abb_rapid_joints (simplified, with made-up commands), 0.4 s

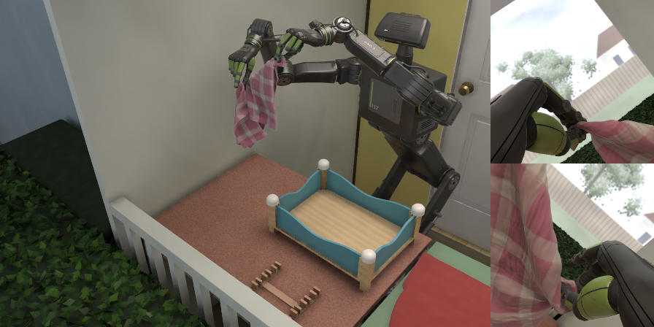R joints 93 27 -31 72 58 -86 6, 632 -189 532, 38 18 -91, 83 36 42, 12, tips 21 43 122, 24 94 127, 5 47 126, -10 43 56, -22 42 51. L joints 126 13 -77 75 45 -72 61, 596 -12 673, 76 -8 -64, -64 7 -77, 0, tips 17 -37 125, 26 -49 125, 8 -48 126, -10 -43 56, -22 -42 51. Torso joints 413. Base. Camera 1439 1123 1281, -42 -70 -58, -83 56 -6
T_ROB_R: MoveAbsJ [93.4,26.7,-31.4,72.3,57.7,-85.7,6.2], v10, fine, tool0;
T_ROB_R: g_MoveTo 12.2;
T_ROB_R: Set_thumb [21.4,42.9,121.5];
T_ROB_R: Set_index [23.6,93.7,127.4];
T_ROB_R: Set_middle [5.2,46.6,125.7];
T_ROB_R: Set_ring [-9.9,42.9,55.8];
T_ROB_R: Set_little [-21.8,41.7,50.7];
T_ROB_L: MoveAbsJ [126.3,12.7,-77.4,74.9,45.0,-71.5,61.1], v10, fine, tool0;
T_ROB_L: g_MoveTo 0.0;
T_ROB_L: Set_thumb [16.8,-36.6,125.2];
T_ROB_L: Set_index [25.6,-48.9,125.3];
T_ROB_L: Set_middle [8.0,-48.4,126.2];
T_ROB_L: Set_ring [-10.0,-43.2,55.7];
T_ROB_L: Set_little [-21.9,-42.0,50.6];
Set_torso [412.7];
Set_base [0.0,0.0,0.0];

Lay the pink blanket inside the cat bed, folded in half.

T_ROB_R: MoveAbsJ [89.5,25.5,-31.1,75.2,60.0,-84.6,4.6], v150, fine, tool0;
T_ROB_R: g_MoveTo 0.6;
T_ROB_R: Set_thumb [17.1,49.6,118.9];
T_ROB_R: Set_index [23.7,93.6,127.4];
T_ROB_R: Set_middle [4.6,38.5,120.1];
T_ROB_R: Set_ring [-10.0,43.1,55.8];
T_ROB_R: Set_little [-21.5,41.7,50.6];
T_ROB_L: g_MoveTo 0.5;
T_ROB_L: Set_thumb [17.7,-59.6,116.5];
T_ROB_L: Set_index [20.3,-37.1,120.6];
T_ROB_L: Set_middle [4.7,-37.8,119.3];
T_ROB_L: Set_ring [-10.1,-43.4,55.6];
T_ROB_L: Set_little [-21.6,-42.0,50.6];
